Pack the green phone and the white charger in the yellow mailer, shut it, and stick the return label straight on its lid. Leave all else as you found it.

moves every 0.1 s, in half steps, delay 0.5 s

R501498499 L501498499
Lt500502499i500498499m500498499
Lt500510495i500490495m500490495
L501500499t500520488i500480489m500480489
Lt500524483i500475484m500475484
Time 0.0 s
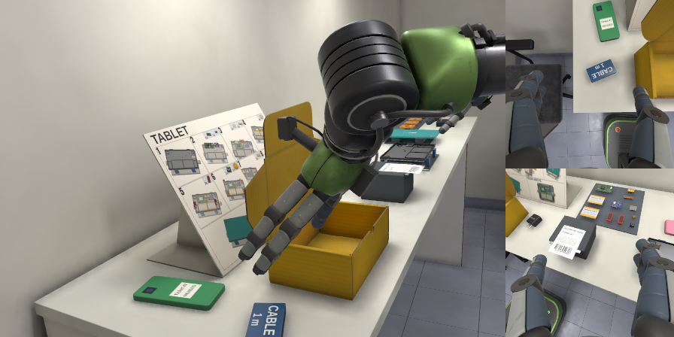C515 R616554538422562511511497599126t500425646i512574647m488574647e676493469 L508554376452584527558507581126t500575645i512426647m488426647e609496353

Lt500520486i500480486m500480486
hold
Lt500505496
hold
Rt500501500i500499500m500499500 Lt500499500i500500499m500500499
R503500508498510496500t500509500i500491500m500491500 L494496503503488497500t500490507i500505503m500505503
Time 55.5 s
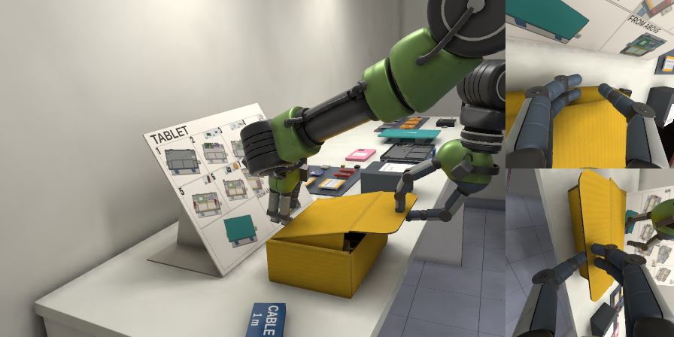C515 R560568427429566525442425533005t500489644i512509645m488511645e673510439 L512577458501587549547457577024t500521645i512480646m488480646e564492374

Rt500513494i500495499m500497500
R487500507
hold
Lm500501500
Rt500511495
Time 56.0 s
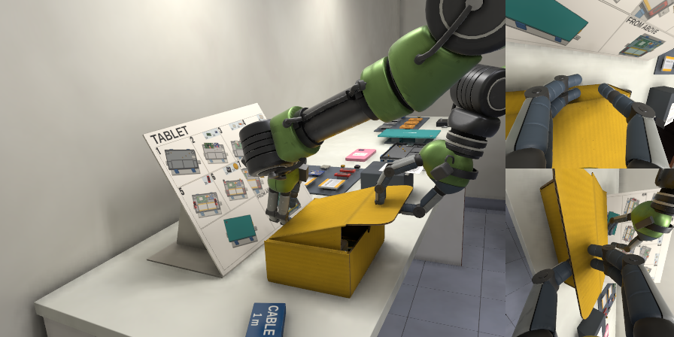C515 R550566432421554529452416527000t500489644i512506643m488507643e670510439 L511577458501587549547456577024t500521645i512480646m488479647e563491374

R497502503t500505498i500498500m500499500
R503502500t500499500i500501500m500501500 Lm500502500
R507502499500498500500t500498500i500502500m500502500
R507500499t500497500i500503500m500503500
R507498496t500497500i500504500m500504500
R507496496499500499500t500489501i500514502m500513502
R509494495496500496500t500482501i500521502m500521503 L506500497
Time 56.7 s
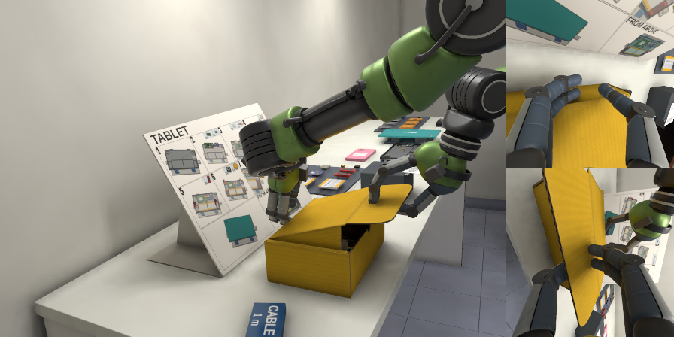C515 R550566432421554529453416527001t500489644i512506644m488508643e669510438 L511577458501587549547456577024t500521645i512480646m488479647e563491374

R509490495495500491500i500520502m500519503
R510488493493500490500t500489501m500513502
R512488492493500487500i500507501m500507501 Lm500499500
R516488491492500486500
R519484491489500483500t500499500
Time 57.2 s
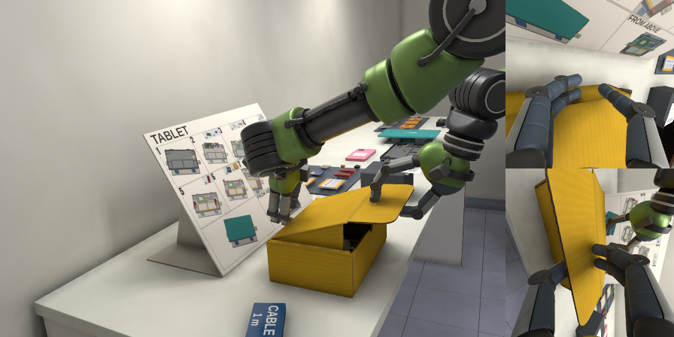C515 R551566432422555528451417528023t500478645i512518645m488519645e670510439 L512577458501587548547457577024t500521645i512480646m488481647e564492374

R519482491489500483500m500499500
R516478491490500480500m500499500
R514478492491500481500
R512476492491500484500 Lm500498500
R509478495493500487500
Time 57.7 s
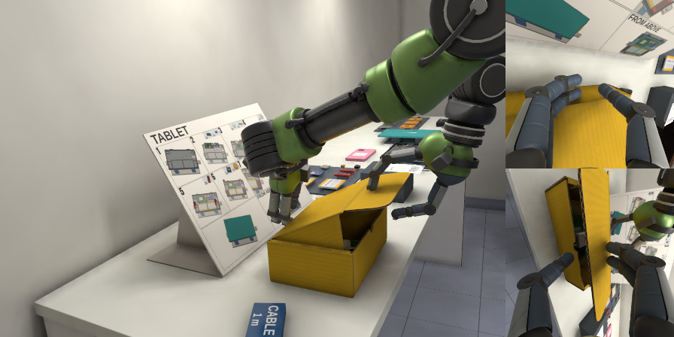C515 R554564430428565525443424532048t500468646i512532646m488533647e669510438 L512577458502588548547457577024t500521645i512480646m488481647e564492374

R506480497495500491500
R503486500
hold
hold
hold
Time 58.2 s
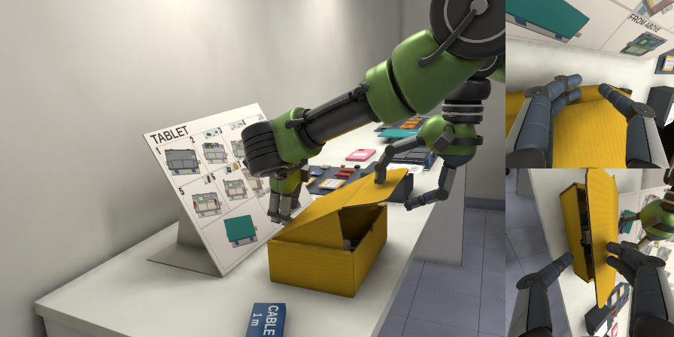C515 R557559428437575519434435537048t500467646i512532647m488532647e666510438 L512577458502588548547457577024t500521645i512480646m488481646e564492374

R507492496t500505500i500495500m500495500
R514480495499500499500
R526464498497500494500t500505500i500495500m500495500
R531452501495498491500t500505500i500495500m500495500 Lm500498501
R527460503496498493500t500505500i500495500m500495500
R517476501t500505500i500495500m500495500
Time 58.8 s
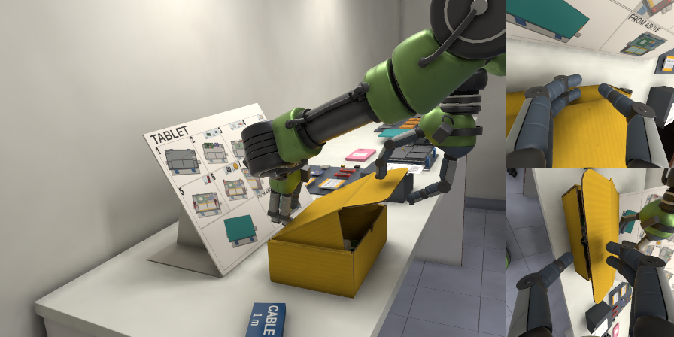C515 R557557428439577518433437538047t500468646i512531647m488532647e665510437 L512577458502588548546457577024t500521645i512480646m488480646e564492374

R507492499500500497500t500505500i500495500m500495500
R501500499t500505500i500495500m500495500
R499502499t500505500i500495500m500495500
R497506500t500505500i500495500m500495500
R497506500t500505500i500495500m500495500
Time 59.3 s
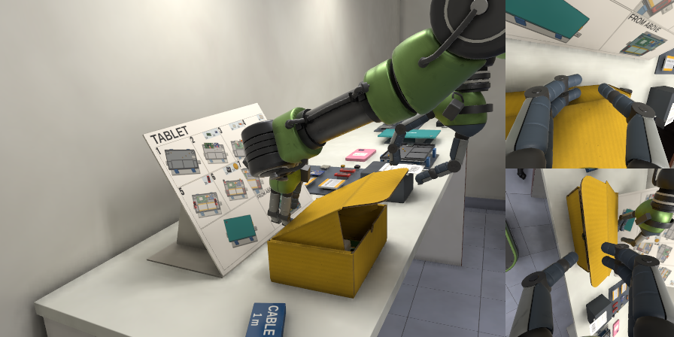C515 R563550428442580516429441539031t500476646i512523646m488524647e667510438 L512577458502588548546457577024t500521645i512480646m488480647e564492374

R496508501t500505500i500495500m500495500 Lm500499500
R496506501t500505500i500495500m500495500
R496508501t500505500i500495500m500495500
R496508501t500505500i500495500m500494500
R496508501t500505500i500495500m500494500
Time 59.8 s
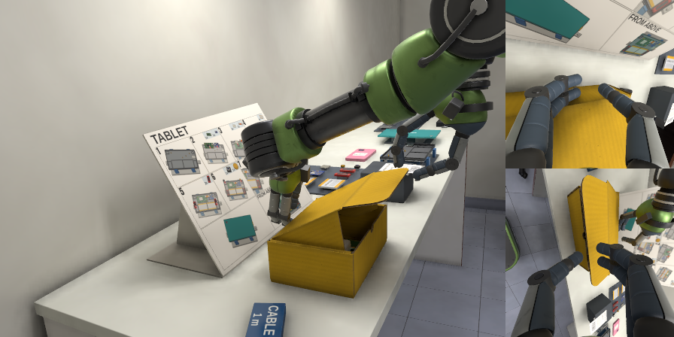C515 R562550428443580516429442539017t500483646i512517647m488517647e666510438 L512577458502587548546457577024t500521645i512480646m488480647e564492374

R494508503t500505500i500495500m500494500
R493508501t500505500i500495500m500494500
R493508501t500503499i500498499m500498499
R496512501500500503500t500509496i500493497m500493497
R503524497504500510500t500516492i500488495m500487494 Lm500499499
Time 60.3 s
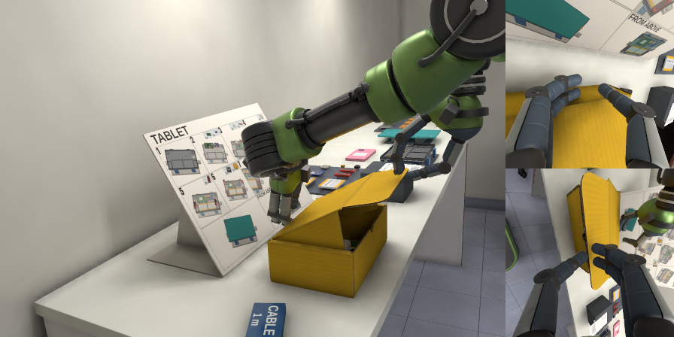C515 R561552429443580516429442539003t500490646i512510647m488510647e665510437 L512577458502587548546457577024t500521645i512480646m488480647e564492374

R509538495509500516500t500520489i500484493m500484492
R513550493513500523500t500515492i500489495m500487494
R513558493515500525500t500510495i500494497m500491496 Lm500499500
R512560495513500526500t500506497i500497499m500495498
R509556495513500523500t500503499i500499500m500497499 Lm500499501
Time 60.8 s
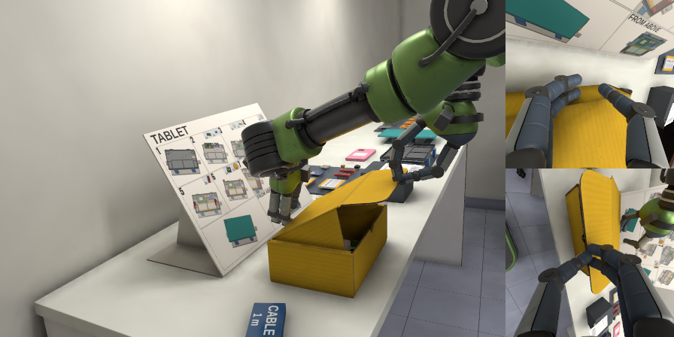C515 R559555429441579516430440539000t500495645i512504645m488505646e665510437 L512577458501587548547456577024t500521645i512480646m488480647e564492374

R506536497509500516500i500499500
hold
R500504500
hold
hold
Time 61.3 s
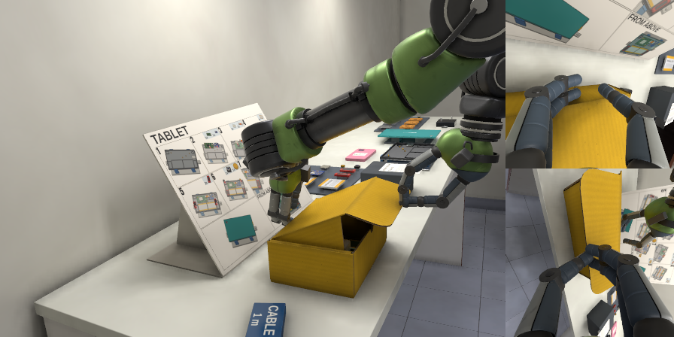C515 R562567428428565524442425532000t500496644i512503646m488503646e675510440 L512577458501587549547456577024t500521645i512480646m488480646e564492374

R499500501502498509500
R497500503508498517500 Lm500500501
R494500505512498522500
R490496507510498520500 Lm500501500
R487492507508500514500
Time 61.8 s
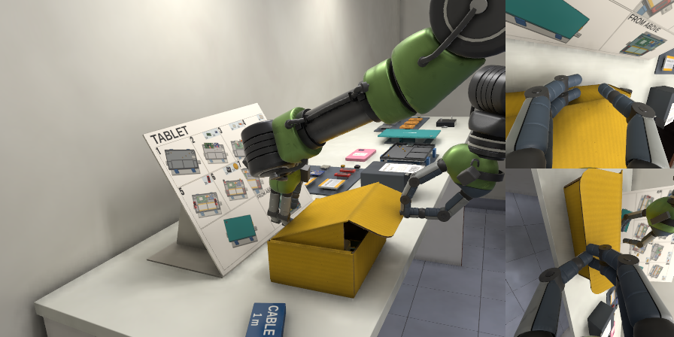C515 R562569428426562526445422530000t500496645i512503646m488503646e676510441 L512577458501587549547456577024t500521645i512480646m488479647e564492374

R483488508504500510500
R481488509 Lm500502499
R477488510500500500500
R474486513499500496500
R472486514
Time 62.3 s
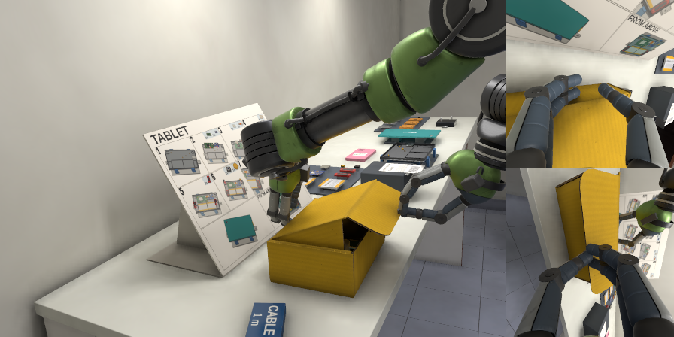C515 R560569429418550529456414524000t500496645i512503646m488504646e679509442 L512577458501587549547457577025t500521645i512480646m488479647e563492374

R468490516496500496500
R467494517496500496500
R464496517496500496500t500506497i500497498m500496499
R465498516497500494500t500507497
R477498510i500496498m500496498
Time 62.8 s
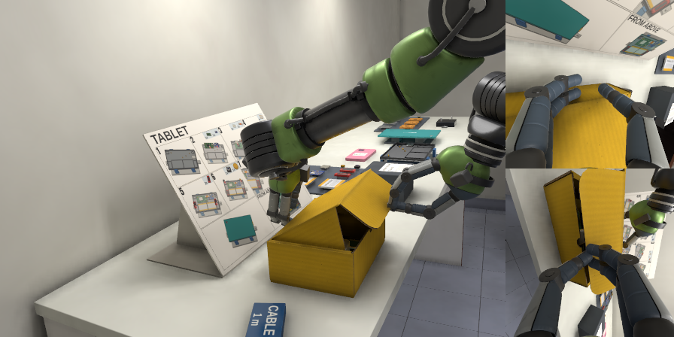C515 R556566431419550529455414524000t500495645i512503646m488503646e676510441 L512577458501587549547456577024t500521645i512480646m488480647e563492374

R488498505m500497499
Rt500507497m500496499
Rt500508496i500495498m500496498
Rm500495498
Rt500508496
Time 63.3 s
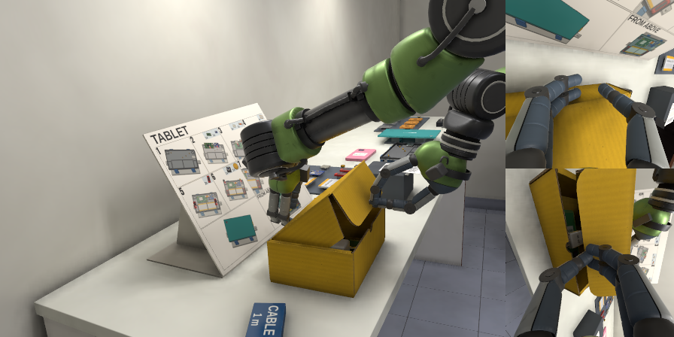C515 R549566435421554528452416526000t500496645i512503645m488502645e670510438 L512577458502587549547456577024t500521645i512480646m488480646e564492374

Rt500510495i500494497m500494497
Rt500506497i500496498m500496498
Rt500501500i500500501m500500501
R500498500i500501501m500501501
Rt500498500i500503500m500504501
Rt500486501i500514501m500516502 L504498499
R500500500t500473501i500524501m500526502
Rt500476501i500528501m500530502
Rt500479500i500521500m500528501
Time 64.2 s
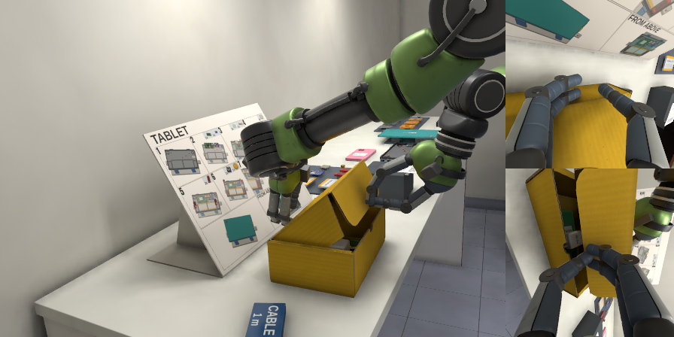C515 R549566435421554528452416526000t500495645i512504646m488502646e669510438 L512577458501587549547456577024t500521645i512480646m488480646e564492374

Rm500525499
Rm500520499
Rm500514499
hold
Rm500503500 Lm500500501
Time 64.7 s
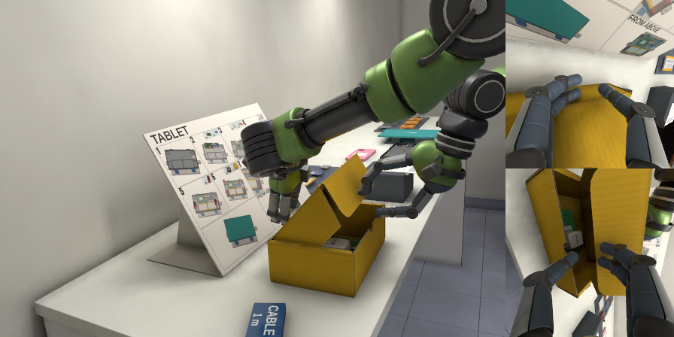C515 R549566435421554528452416526046t500468646i512532647m488530646e669510438 L512577458501587549547456577024t500521645i512480646m488480646e564492374

Rm500499501 L504498499
R501500499m500492502 L504496499
R503504500i500501500m500490502 L508486500500498500500m500501500
R504510499500498500500m500489501 L514468501500494500500
R506514497m500490501 L524454494500492500500m500502499
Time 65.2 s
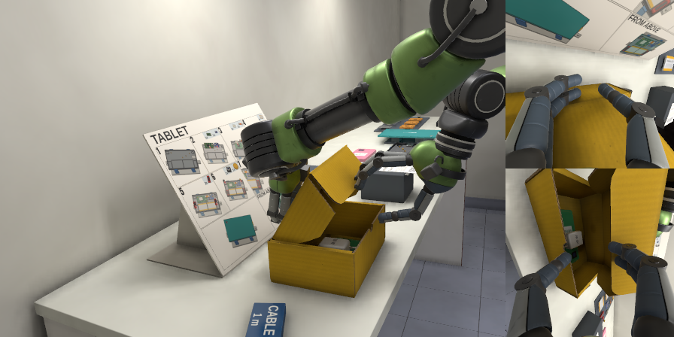C515 R549566435420554528452416526059t500464646i512535647m488545645e669510438 L512577458502587549547456577024t500521645i512480646m488480647e564492374

R506516497497498497500m500493500 L539450483
R506520497m500495500 L548452475
R501526499497500494500 L551458475
R500532500497500494500 L545472478
R500536500497500494500m500502500 L535486484
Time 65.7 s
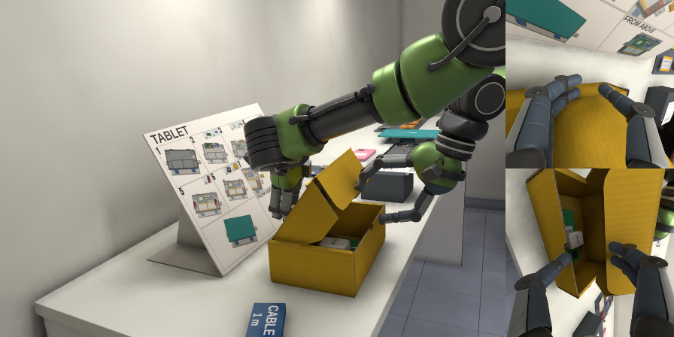C515 R549567435420554527452416526055t500464646i512535647m488536647e670510438 L513573458500588548545457578024t500521645i512480646m488480647e570497370

R501536499m500504501 L525500488m500498500
R506532497497500497500m500505500 L519506491
R509528495m500505500 L514512492m500497500
R513524493497500497500m500506500 L514514492
R516518491497500494500 L514518492m500496501
